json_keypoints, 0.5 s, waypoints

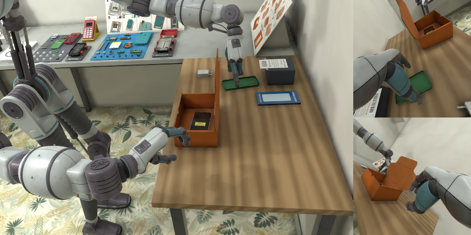R 552 -304 872, 50 50 -71, 50 50 71, 39, tips 21 28 153, 30 87 155, 6 88 155. L 726 220 803, -1 0 -100, -23 97 0, 72, tips 22 5 154, 21 -120 155, 9 -54 93. Base. Camera 718 -963 1531, -18 76 -62, 98 13 -11
{"right": {"points": [492.6, -364.7, 956.9, 537.6, -319.3, 851.2, 567.1, -289.5, 893.2], "thumb": [21.2, 27.7, 152.8], "index": [30.0, 87.4, 154.8], "middle": [6.2, 87.7, 155.0]}, "left": {"points": [726.9, 220.9, 922.7, 715.9, 265.2, 802.6, 736.7, 175.6, 802.8], "thumb": [21.9, 5.4, 153.5], "index": [21.4, -119.6, 154.9], "middle": [9.0, -54.2, 92.9]}, "base": [0.0, 0.0, 0.000]}

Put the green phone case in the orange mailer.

{"right": {"points": [493.2, -364.9, 957.9, 538.4, -319.4, 852.2, 567.9, -289.5, 894.4], "thumb": [21.6, 27.1, 152.9], "index": [30.0, 87.6, 154.8]}, "left": {"points": [727.6, 221.1, 889.0, 720.3, 251.9, 768.9, 734.7, 189.8, 769.0], "thumb": [21.4, -14.6, 153.6], "index": [21.5, -99.9, 154.9], "middle": [9.0, -54.5, 92.4]}}
